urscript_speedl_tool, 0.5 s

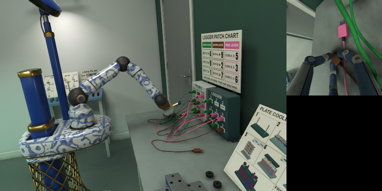R 153 529 1372, 34 65 68, -29 76 -58, 20, tips 0 -15 147, 19 6 148, -19 6 147. Base. Camera 547, -3 26 97, 99 10 0

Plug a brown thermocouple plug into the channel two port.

speedl(in_tool([0.001, -0.006, -0.009, 0.00, 0.00, 0.00]), a=5)
rq_move(240)
set_thumb([0.000, 0.044, -0.027])
set_index([-0.054, -0.030, -0.042])
set_middle([0.055, -0.032, -0.042])
set_base([0.000, 0.000, 0.000])
